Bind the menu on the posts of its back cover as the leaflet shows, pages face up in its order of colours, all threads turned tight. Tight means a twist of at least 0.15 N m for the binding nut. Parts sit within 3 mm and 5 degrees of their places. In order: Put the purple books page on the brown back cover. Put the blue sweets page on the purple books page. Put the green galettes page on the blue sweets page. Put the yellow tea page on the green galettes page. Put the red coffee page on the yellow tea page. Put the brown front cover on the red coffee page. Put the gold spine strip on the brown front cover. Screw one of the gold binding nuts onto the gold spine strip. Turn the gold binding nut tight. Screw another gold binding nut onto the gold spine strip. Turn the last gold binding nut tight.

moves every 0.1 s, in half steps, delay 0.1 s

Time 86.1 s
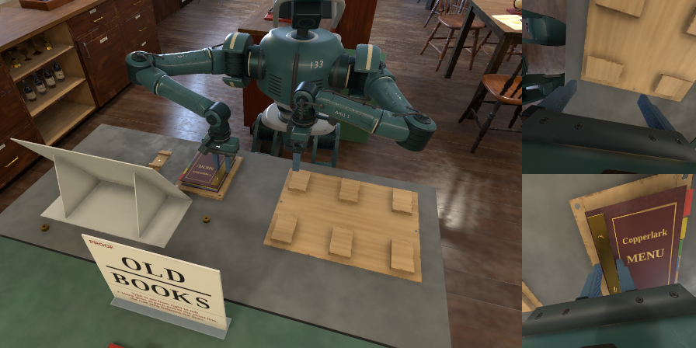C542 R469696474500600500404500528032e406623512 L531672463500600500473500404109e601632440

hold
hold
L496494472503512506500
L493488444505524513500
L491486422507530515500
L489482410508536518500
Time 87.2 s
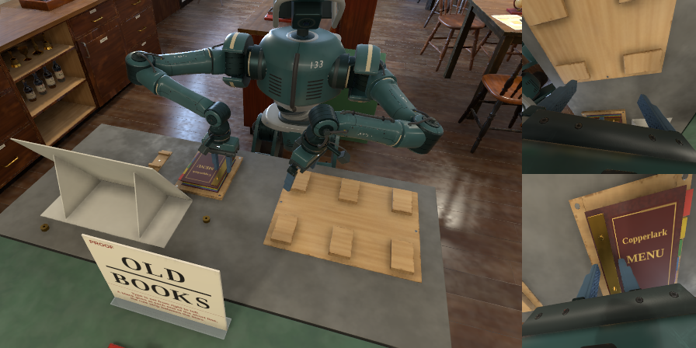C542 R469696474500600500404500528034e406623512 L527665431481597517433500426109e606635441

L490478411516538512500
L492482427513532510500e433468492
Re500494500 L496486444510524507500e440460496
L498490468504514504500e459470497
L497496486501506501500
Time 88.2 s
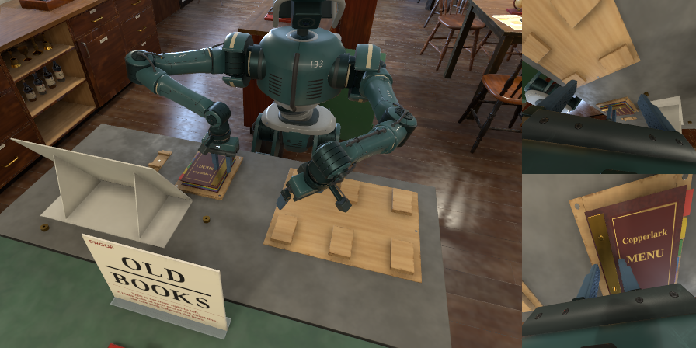C542 R469696474500600500404500528034e406622511 L525659408480590539412500453109e587628439

R495466459500540500500 L577510532489484495500
R488488428500570500500 L589512540488480492500
R485500408500588500500e523494456 L593514541488478489500e617508531
R483504401500596500500e528494450 L593514541488480489500e607500538
R482506394500600500500e534496447 L596514541490480490500
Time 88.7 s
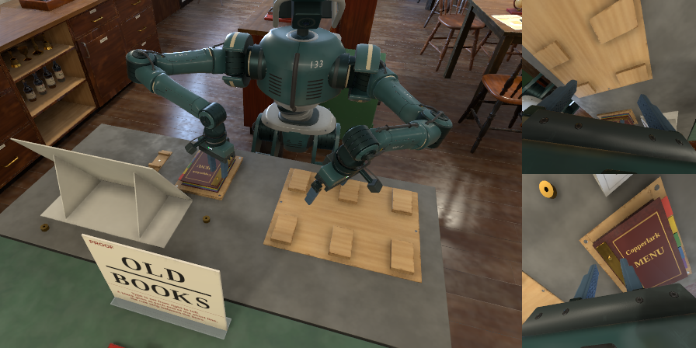C542 R467689460501600500427501569040e409619506 L545662416481595525420500439109e615632443

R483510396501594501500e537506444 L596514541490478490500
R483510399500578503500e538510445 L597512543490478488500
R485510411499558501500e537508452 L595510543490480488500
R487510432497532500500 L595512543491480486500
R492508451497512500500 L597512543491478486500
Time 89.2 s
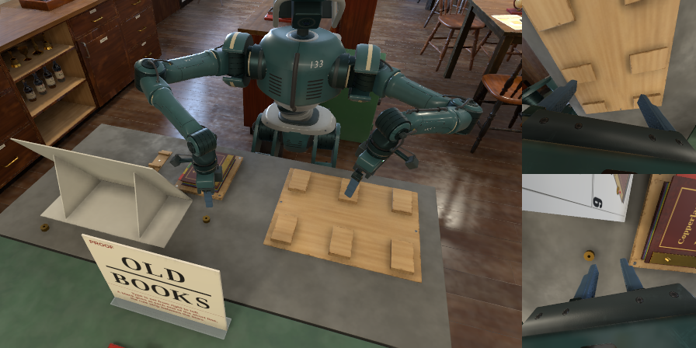C542 R462691432500600501498499600040e419620492 L571666428487599511434499425109e641631459

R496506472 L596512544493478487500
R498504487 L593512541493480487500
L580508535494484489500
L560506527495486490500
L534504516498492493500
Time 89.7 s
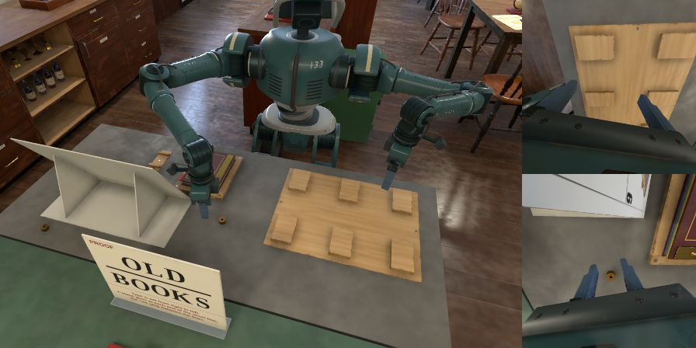C542 R461693425500600500504500600040e422622488 L597669439497600501450499413109e658630481

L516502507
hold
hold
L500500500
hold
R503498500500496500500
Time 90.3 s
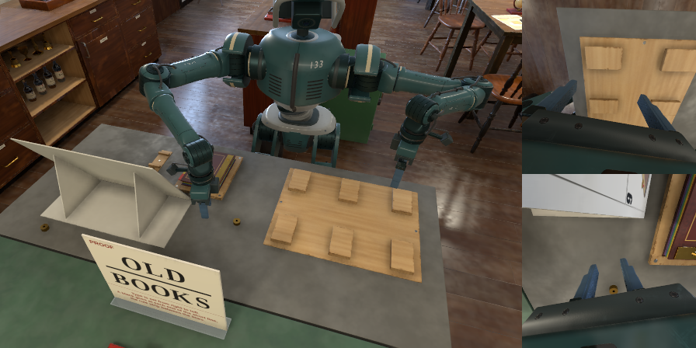C542 R461693425500600499504501600040e422622488 L601670441500600500453500412109e660630486

R524496498500470500500
R549494494500440500500
R569496491500430500500
R579498489500434500500
R569504491500458500500
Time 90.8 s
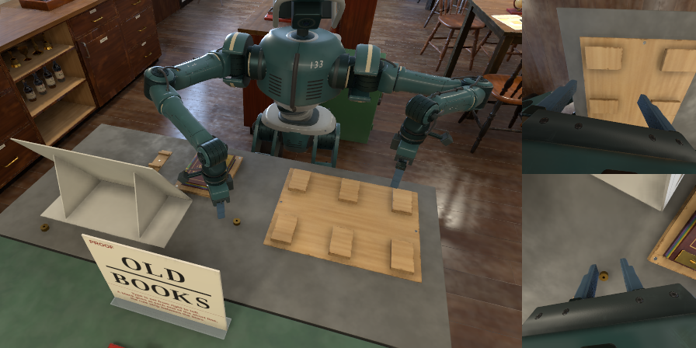C542 R473692423500600499462501592040e427622484 L602670441500600500453500412109e660630486

R554506493500482500500
R531504493500494500500
R514502497
hold
hold
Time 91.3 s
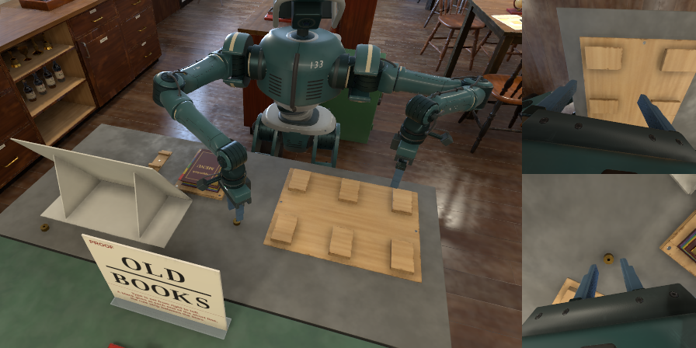C542 R483693422500600500449500586040e434623478 L601670441500600500453500412109e660630486

hold
R500514500
R501526501
R501534501e504510496
R501534501
R501530501
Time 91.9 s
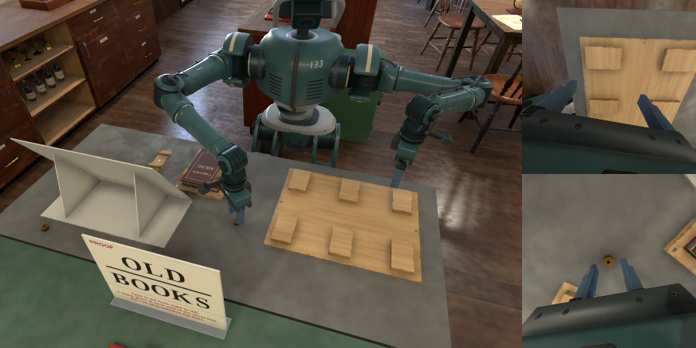C542 R483697422500600500449500586040e435625478 L601670441500600500453500412109e660629486

R500524500
R500510497
R500504500
hold
hold
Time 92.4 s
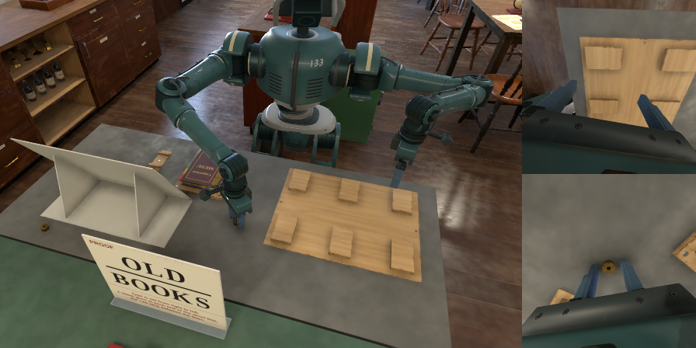C542 R483702422500600500449500586040e435627477 L601670441500600500453500412109e660628486

R500500500500500500460
hold
hold
hold
hold
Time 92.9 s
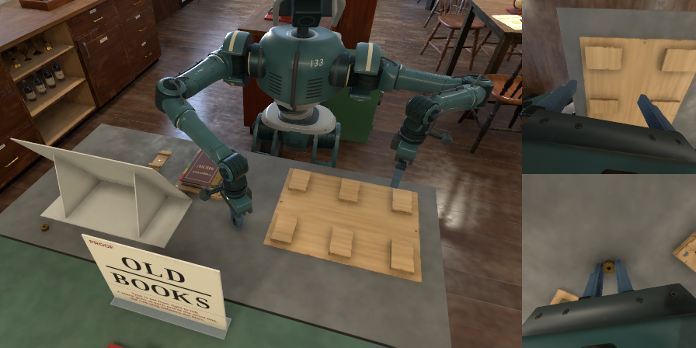C542 R483703422500600500449500586021e435627477 L601670441500600500453500412109e660628486

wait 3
R500476500
R499450501500498500500
R497440506500490500500
R495442514500478500500
R487458529500454500500
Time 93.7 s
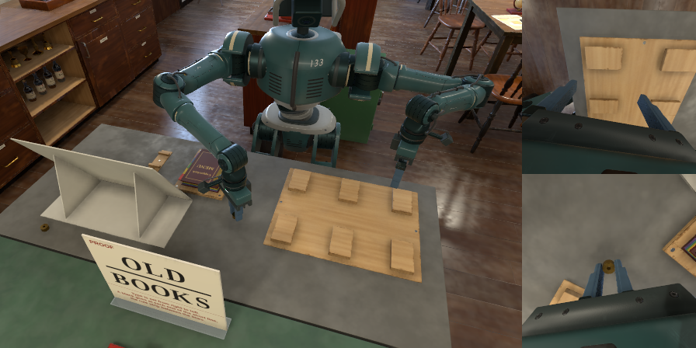C542 R483694423500600499446501584021e434623478 L601670441500600500453500412109e660628486

R479476546500432500500
R473490554500418500500
R473496560503410500500
R472498564503404500500e457496542
R469500567500400500500e457492548
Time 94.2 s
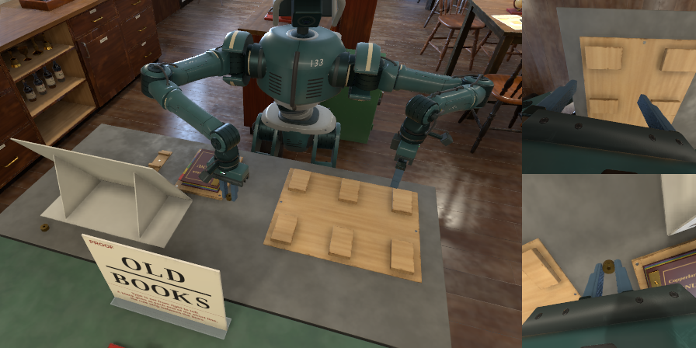C542 R477688435500600499406500534021e423620487 L601670441500600500453500412109e660628486

R469502570500406500500
R471504569501418501500
R472504562501438501500
R475506556500456500500
R481506546501476499500
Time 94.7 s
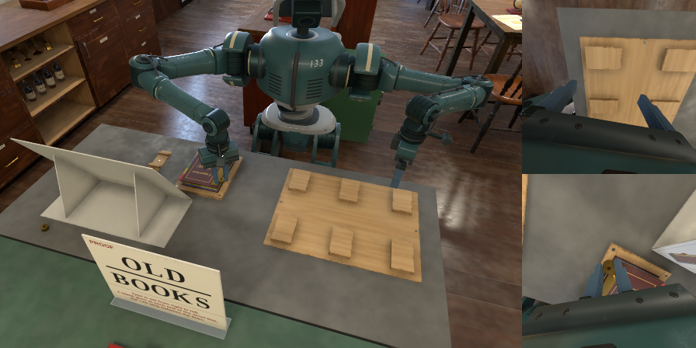C542 R469688454500600499410499456021e412620501 L601670441500600500453500412109e660629486

R485506536503490500500
R489504520
R496502507500500500500
hold
hold
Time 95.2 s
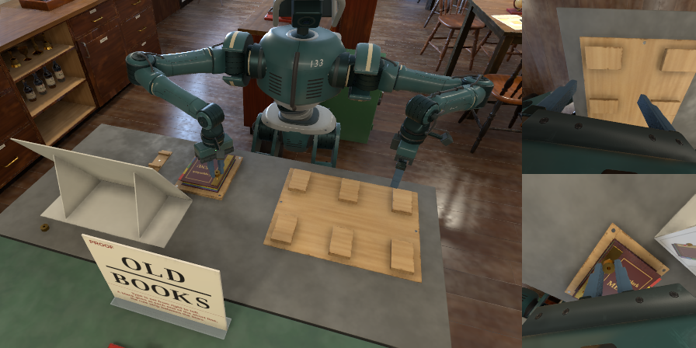C542 R465689462500600500416500445021e407622509 L601670441500600500453500412109e660629486

R500500500
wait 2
R499506501
R497512503
R499512501
R500510500
R500508497
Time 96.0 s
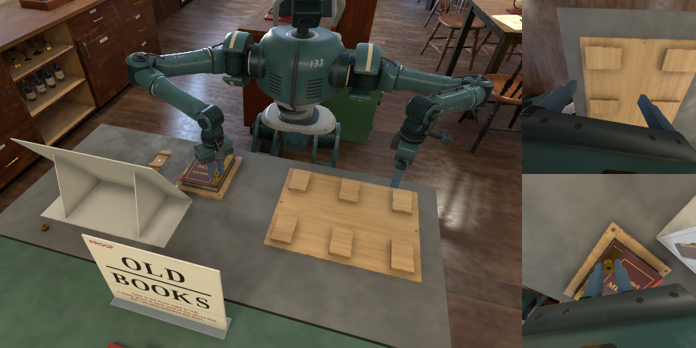C542 R465691462500600500416500445021e407622509 L601670441500600500453500412109e660629486

R500506497
R500506500
R500506500
hold
hold
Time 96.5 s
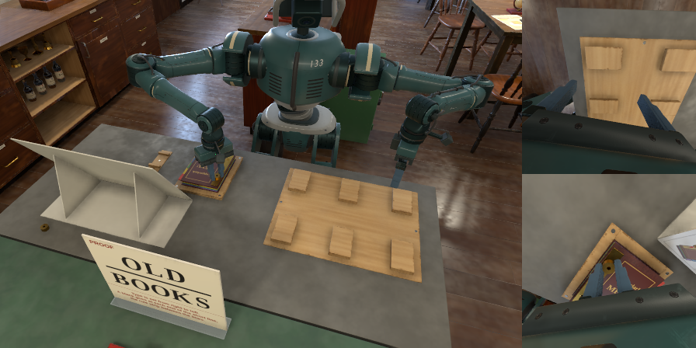C542 R465693462500600499416500445021e407623508 L601670441500600500453500412109e660629486

R500504500500544500504
R500504500500590500500e500500500
R500504500500606500500 L500500500
R500504500500606500500
R499504501500608500500e499502501
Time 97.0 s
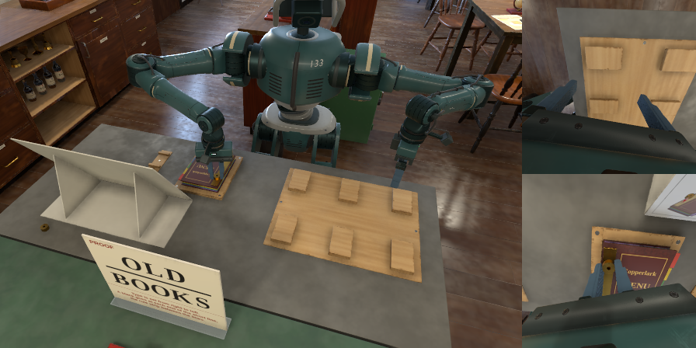C542 R465693462500600499400500505021e408623508 L602670441500600500453500412109e660629486

R499504501500608500500
R499504501500608500500
R499504501500608500500e499498501
R499504501500608500500
R499504501501608501500
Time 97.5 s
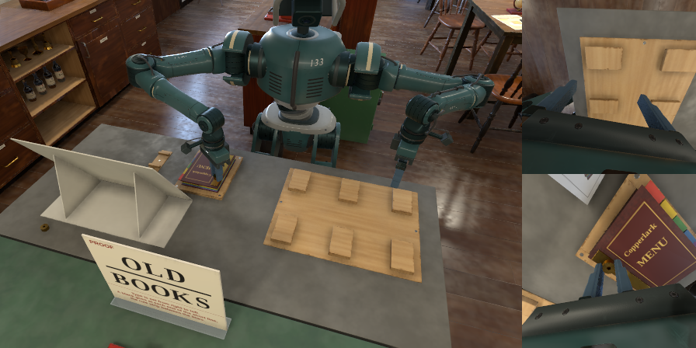C542 R465693462500600499451501587021e407623508 L602670441500600500453500412109e660628486

R497504503501608501500
R497504503500608500500e501500501
R497504503500608500500 Le499504499
R497504503501608501500
R497504503503608500500
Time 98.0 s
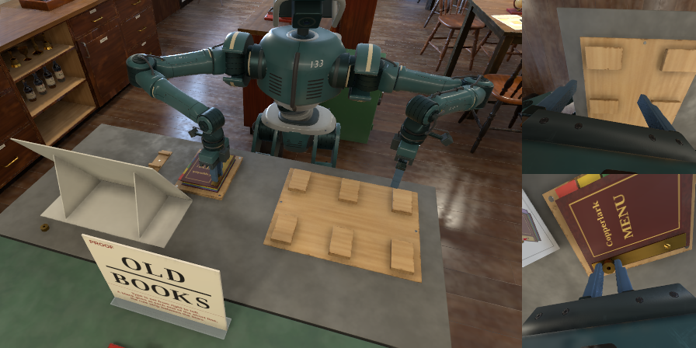C542 R465693461500600499549501587021e407623508 L602670441500600500453500412109e660629486

R497504503503608500500
R497504503501608501500
R499502504501608501500
R499502504500608500500
R499502504500608500500e503498500
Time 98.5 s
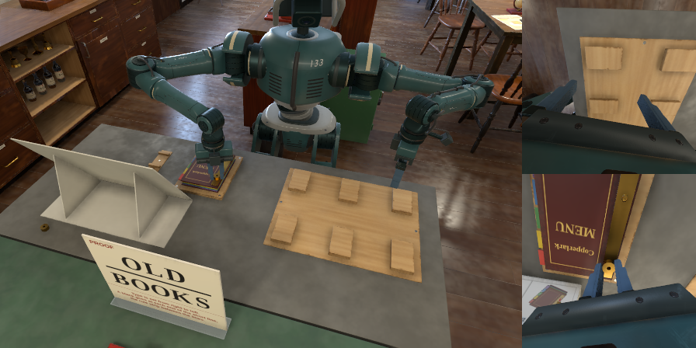C542 R465693461500600499600500505021e407625508 L601670441500600500453500412109e660628486

R499502504503608500500 Le500500500
R499502504503608500500
R500504503500606500500
R500502503500608500500
R500502503501608499500
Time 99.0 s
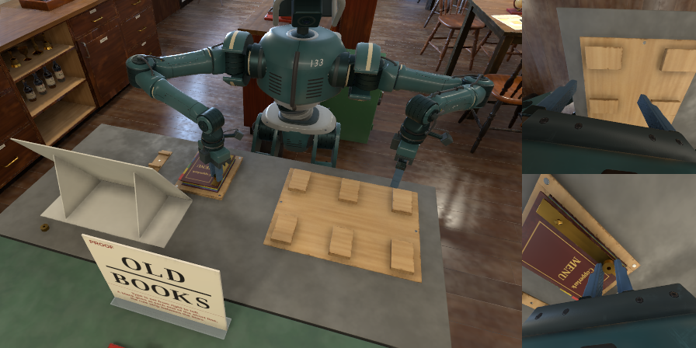C542 R465693461500600499557499418021e407624508 L601670441500600500453500412109e660628486

R500502503501606499500
R500502503501606499500
R501502501500600500500
R501502501500562500500
R501502501501522499500
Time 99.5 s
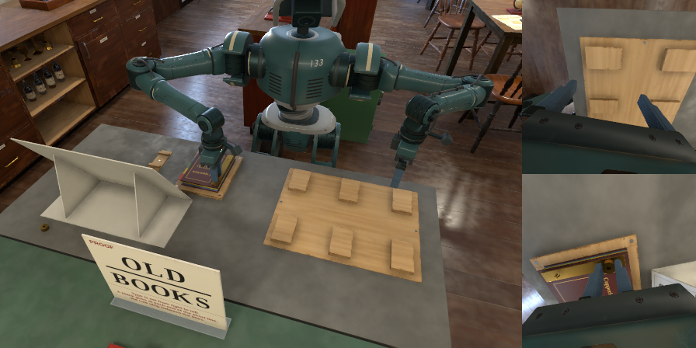C542 R465693462500600499466499406021e407626509 L601670441500600500453500412109e660629486

hold
hold
R501502501500498500510
R501502501500492500508
R501502499501454499500e504492496
R500500497500412500500 Le500500500
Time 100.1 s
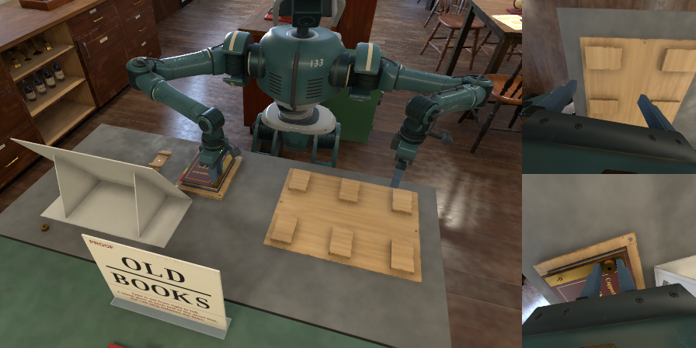C542 R465694462500600499465499406029e407626509 L602670441500600500453500412109e660629486

R500498500500394500500
R501500501500392500500
R500502500500392500500
R499500499500390500500
R499500499500392500500
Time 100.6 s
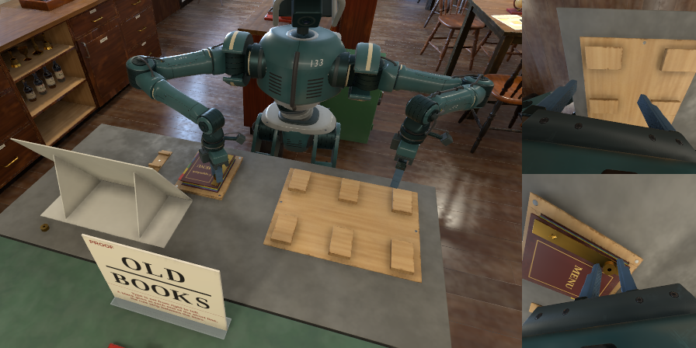C542 R465694462500600500555500417029e407625508 L601670441500600500453500412109e660629486

R500500500500392500500
R500500500500392500500e501492499
R500500500500392500500
R500498500499390499500
R500500500500392500500
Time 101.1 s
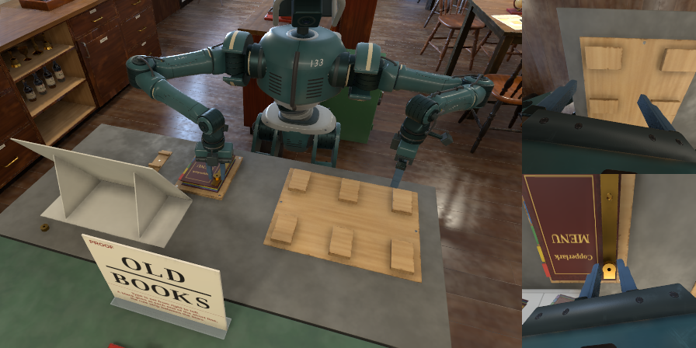C542 R465694462500600500600500505029e407624508 L601670441500600500453500412109e660628486

R500500500500392500500e501496499
R500500500500390500500
R500498500500392500500
R500500500500392500500
R500500500501390499500e501494499
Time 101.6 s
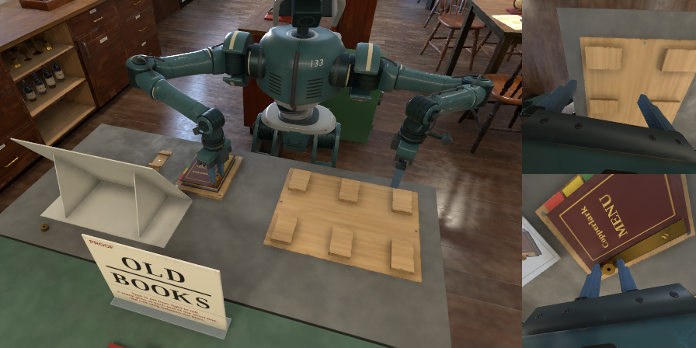C542 R465694462500600499547501588029e407624508 L602670441500600500453500412109e660629486

R500500500501392499500
R500500500500390500500
R500500500500392500500
R500500500500392500500e501494499
R500500500500392500500
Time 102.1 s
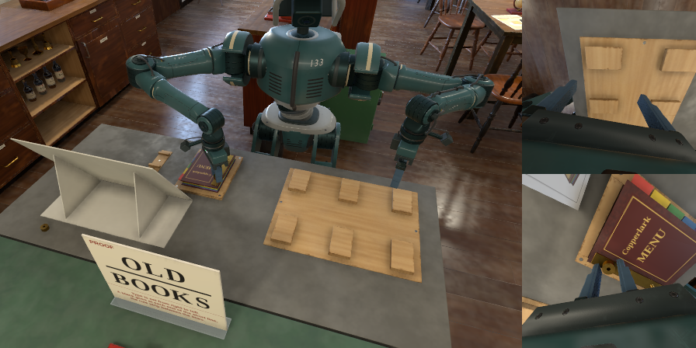C542 R465694462500600500448500585029e407624508 L601670441500600500453500412109e660628486

R500500500500390500500
R500500500500390500500
R500500500500392500500e500496500
R500500500500390500500
R500500500500390500500
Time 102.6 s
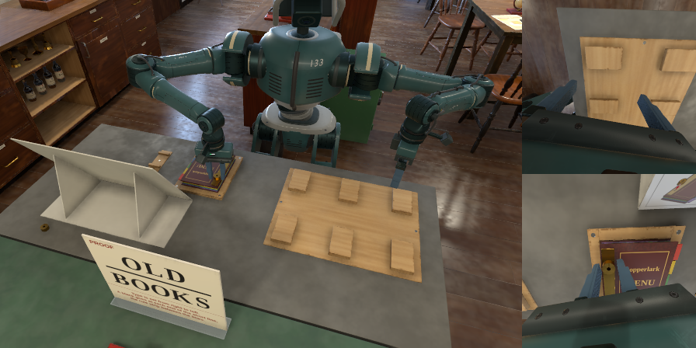C542 R465694462500600499400500499029e408623508 L601670441500600500453500412109e660628486

R500500500500400500500
R500500500500436500500
hold
hold
hold
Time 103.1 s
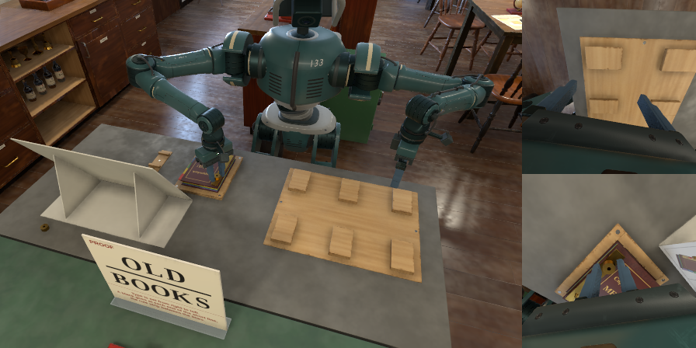C542 R465694462500600499424499435029e407624508 L601670441500600500453500412109e660628486

R500500500500546500486e501494499
R500500500500592500500
R500500500500608500500
R500500500500608500500e500498500
R500500500500610500500
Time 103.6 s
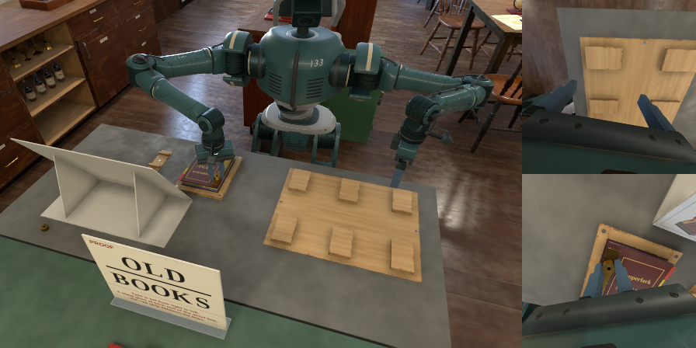C542 R465694462500600499401500483021e407623508 L601670441500600500453500412109e660628486

R500500500500610500493
R500500500500610500504
R500500500500608500500e500498500
R500500500500608500500
R500500500500608500500
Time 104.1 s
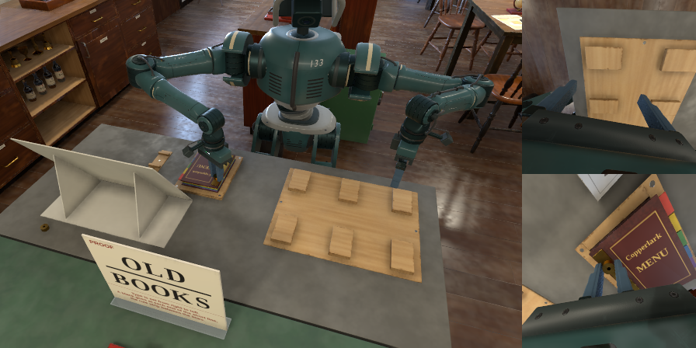C542 R465694462500600499436501577021e408624508 L601670441500600500453500412109e660629486

R499500501500608500500
R499500501500610500500e499500501
R499500501500610500500 Le500500500
R499500501500610500500e499496501
R499500501501608501500 Le500504500
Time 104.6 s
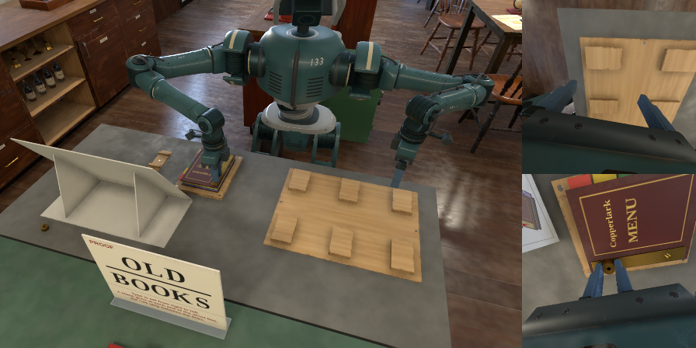C542 R465694462500600499534501594021e407624508 L602670441500600500453500412109e660628486

R499500501501608501500
R499500501501610501500e501500499
R499500501500610500500
R500500503500608500500
R500500503500608500500
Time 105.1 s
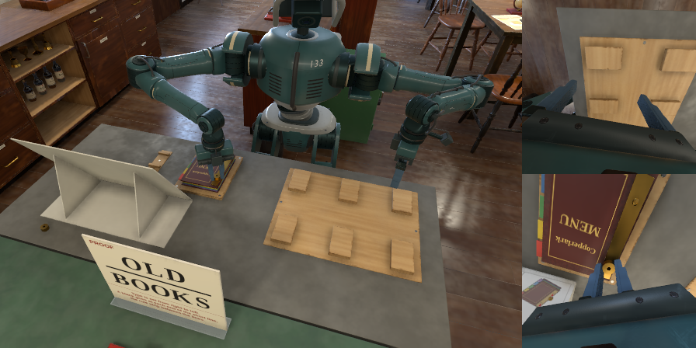C542 R465694461500600499598500519021e407625508 L601670441500600500453500412109e660629486

R500500503500608500500e500498500
R500500503500608500500
R500500503501608499500
R500500503501610499500e500498500
R501500501501608499500 Le500504500
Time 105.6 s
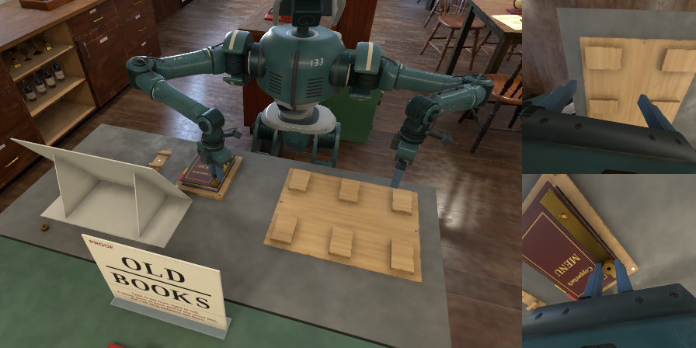C542 R465694461500600499567499425021e407625509 L601670441500600500453500412109e660628486

R501500501500608500500e501502499
R501500501501608501500
R501500501501602499500
R501500501501564499500
R501500501500522500500
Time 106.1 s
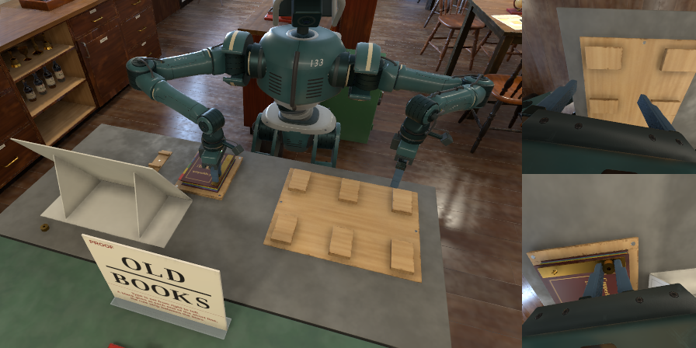C542 R465694462500600499472499404021e407626509 L601670441500600500453500412109e660628486

hold
hold
R500500500500454500510
R500500500500408500508e500490500
R501500501500392500500
